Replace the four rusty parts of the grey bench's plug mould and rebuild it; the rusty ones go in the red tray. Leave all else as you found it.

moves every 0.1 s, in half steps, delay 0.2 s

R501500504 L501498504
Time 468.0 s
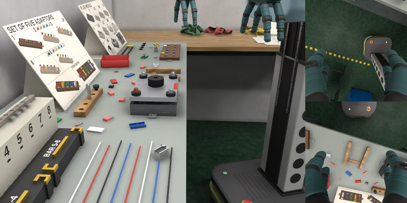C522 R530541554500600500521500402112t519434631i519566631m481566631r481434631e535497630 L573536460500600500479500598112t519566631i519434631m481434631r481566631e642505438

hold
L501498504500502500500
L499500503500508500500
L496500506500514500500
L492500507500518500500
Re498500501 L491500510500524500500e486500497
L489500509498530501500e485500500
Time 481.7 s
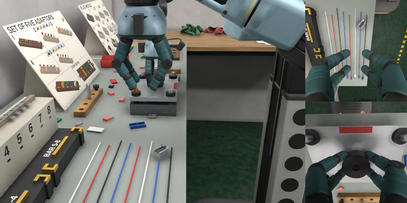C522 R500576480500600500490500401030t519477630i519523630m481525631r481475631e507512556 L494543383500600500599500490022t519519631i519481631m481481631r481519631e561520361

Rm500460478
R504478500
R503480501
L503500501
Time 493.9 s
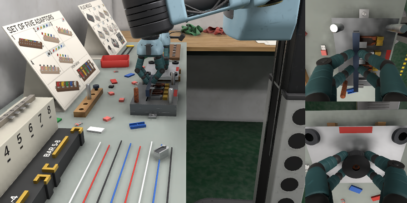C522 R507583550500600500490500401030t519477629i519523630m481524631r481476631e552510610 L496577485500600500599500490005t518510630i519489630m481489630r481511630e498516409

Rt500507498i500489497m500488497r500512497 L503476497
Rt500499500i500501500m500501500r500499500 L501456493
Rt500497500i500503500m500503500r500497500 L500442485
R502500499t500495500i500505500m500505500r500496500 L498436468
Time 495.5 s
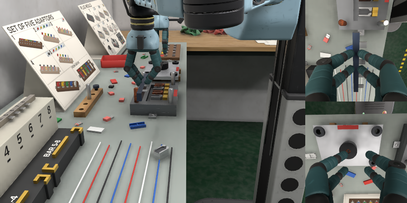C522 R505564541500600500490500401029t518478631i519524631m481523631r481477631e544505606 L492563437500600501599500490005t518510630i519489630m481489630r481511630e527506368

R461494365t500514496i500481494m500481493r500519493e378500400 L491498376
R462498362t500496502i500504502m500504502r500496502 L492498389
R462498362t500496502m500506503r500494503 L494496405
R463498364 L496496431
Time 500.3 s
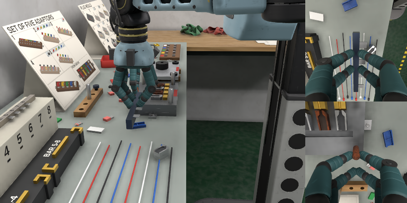C522 R480576462500600500490500400007t518488629i519512630m481505628r481495628e507513534 L489563406500600500599500490005t518510630i519489630m481489630r481511630e549502360

hold
hold
hold
hold
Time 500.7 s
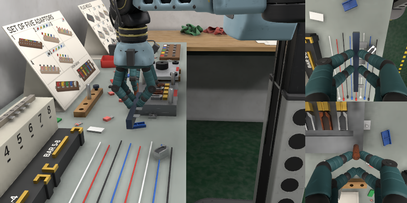C522 R480574462500600500490500400007t518489629i519512630m481505628r481495628e507512534 L489563406500600500599500490005t518510630i519489630m481489630r481511630e549502360

R503488501
R503476503e497482499
R503454503
R500438506
R498426516
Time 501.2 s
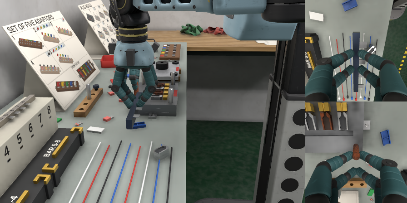C522 R480572462500600500491500400007t518489629i519512630m481505628r481495628e507510534 L489563406500600500599500490005t518510630i519489630m481489630r481511630e550503360

R495426530501500502500
R490436556500498504500 Lt500477487i500538470m500538471
R483450580501498508500
R476468607500498511500
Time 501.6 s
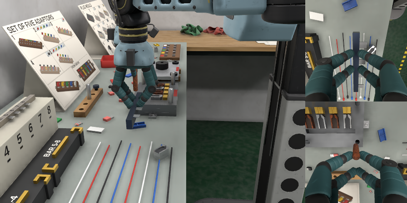C522 R480560465499600500491500400007t518489629i519512630m481505628r481495628e506504539 L489563406500600500599500490005t518510630i519489630m481489630r481511630e550503360

R472484628500496511500e508486611
R470494639501496513500
R469498642503496512500
R467500643503496512500 L503496501
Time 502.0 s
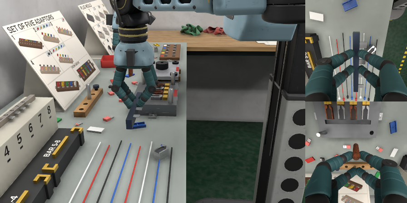C522 R475555482493600499492499400007t518489629i519512630m481505628r481495628e506502557 L489563406500600500599500490005t518510630i519489630m481489630r481511630e550503360

R467500643503496512500
R467500643501496513500e548500604
R467500643501496513500e554500597
R468500645501496513500e560498590
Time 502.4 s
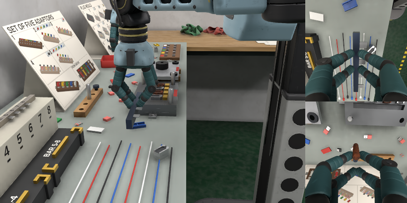C522 R469555506485599500495499400007t518489629i519512630m481505628r481495628e513502576 L489563406500600500599500490005t518510630i519489630m481489630r481511630e550503360

R469500642501496513500e564500584
R469500642502496514500e565500575
R469498642503496514500
R467500643503496514500
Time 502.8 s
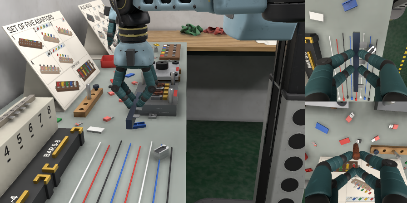C522 R462555529478598499498498400007t518489629i519512630m481505628r481495628e524502592 L489563406500600500599500490005t518510630i519489630m481489630r481511630e550502360

R467500643501496513500
R466500641501496513500
R466498641502496514500
R469498642502496514500
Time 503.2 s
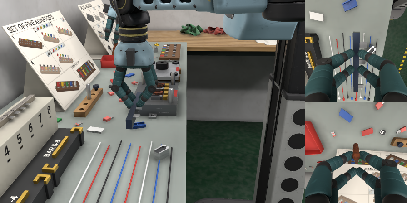C522 R456555553471596499500499400007t518489629i519512630m481505628r481495628e535503601 L489563406500600500599500490005t518510630i519489630m481489630r481511630e550502360

R468500640502496514500
R470504635502498514500e533500519
R473514621501498513500
R479530597502498510500
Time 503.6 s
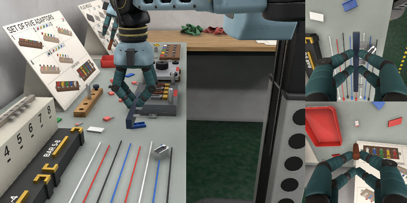C522 R450555577463593498503499400007t518489629i519512630m481505628r481495628e542504606 L489563407500600500599500490005t518510630i519489630m481489630r481511630e550502360

R485548571
R492566540501500504500
R497574519
R500578506
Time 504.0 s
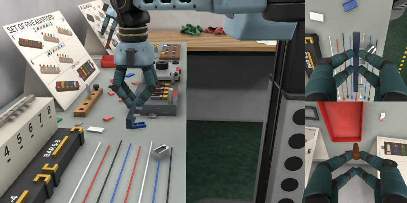C522 R446561593459591498505500400007t518489629i519512630m481505628r481495628e544506606 L489563407500600500599500490005t518510630i519489630m481489630r481511630e550503360

R503576501501500502500
R508564499
R516550498
R525536498
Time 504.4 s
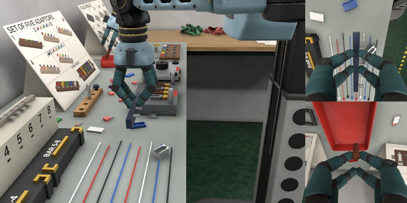C522 R445574595458591498504500400007t518489629i519512630m481505628r481495628e543510606 L489563407500600500599500490005t518510630i519489630m481489630r481511630e550503360

R530528501
R533528502
R529532501i500471483m500478486
R522534502
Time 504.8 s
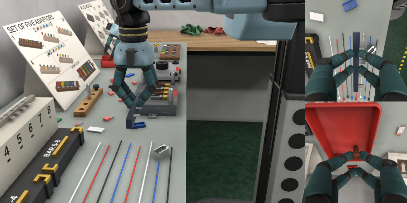C522 R449580594458591498504500400007t518489629i519512630m481505628r481495628e546511607 L489563406500600500599500490005t518510630i519489630m481489630r481511630e550503360

R516528502
R513518501i500470482m500477485
hold
hold
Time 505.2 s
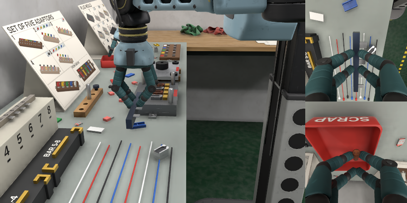C522 R452585595458591498504500400007t518489629i519512630m481505628r481495628e548512608 L489563407500600500599500490005t518510630i519489630m481489630r481511630e550503360

hold
R502500499
hold
Rt500509497i500484493m500488494r500512494
Rt500499500i500500501m500499500r500499500
